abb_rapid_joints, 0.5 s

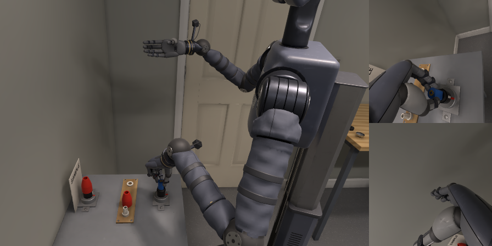R joints 22 49 -6 124 -112 35 -78, 542 -177 517, 27 95 17, 95 -23 -20, 96, tips 15 -12 123, 21 106 124, 4 106 125, -13 107 122, -28 104 102. L joints 2 32 -32 124 21 -70 12, 400 124 91, -1 2 -100, -85 53 2, 16, tips 15 -28 124, 24 -58 126, 7 -60 126, -10 -43 56, -22 -42 51. Torso joints 859. Base. Camera 144 831 741, 22 -85 -47, -96 -28 6
T_ROB_R: MoveAbsJ [22.4,48.6,-6.4,123.8,-111.8,35.2,-77.6], vmax, fine, tool0;
T_ROB_R: g_MoveTo 96.0;
T_ROB_R: Set_thumb [14.9,-12.1,123.1];
T_ROB_R: Set_index [21.1,105.7,124.2];
T_ROB_R: Set_middle [3.9,106.3,125.3];
T_ROB_R: Set_ring [-12.6,106.7,121.6];
T_ROB_R: Set_little [-28.1,104.4,102.2];
T_ROB_L: MoveAbsJ [1.9,32.2,-32.3,123.8,20.9,-70.0,12.1], vmax, fine, tool0;
T_ROB_L: g_MoveTo 16.3;
T_ROB_L: Set_thumb [15.4,-27.6,124.2];
T_ROB_L: Set_index [24.4,-57.7,126.0];
T_ROB_L: Set_middle [6.6,-60.0,125.6];
T_ROB_L: Set_ring [-9.9,-42.5,55.9];
T_ROB_L: Set_little [-21.7,-41.6,51.0];
Set_torso [859.0];
Set_base [0.0,0.0,0.0];

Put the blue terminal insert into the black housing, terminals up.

T_ROB_R: MoveAbsJ [22.4,48.6,-6.4,123.8,-111.7,35.2,-77.6], vmax, fine, tool0;
T_ROB_L: MoveAbsJ [0.8,31.9,-32.9,121.3,19.8,-66.8,11.5], vmax, fine, tool0;
T_ROB_L: g_MoveTo 1.5;
T_ROB_L: Set_thumb [16.1,-39.7,121.2];
T_ROB_L: Set_index [22.4,-50.5,123.7];
T_ROB_L: Set_middle [6.3,-53.8,123.1];
T_ROB_L: Set_ring [-10.4,-42.0,56.0];
T_ROB_L: Set_little [-21.3,-41.6,50.9];
Set_base [-0.1,0.0,0.0];
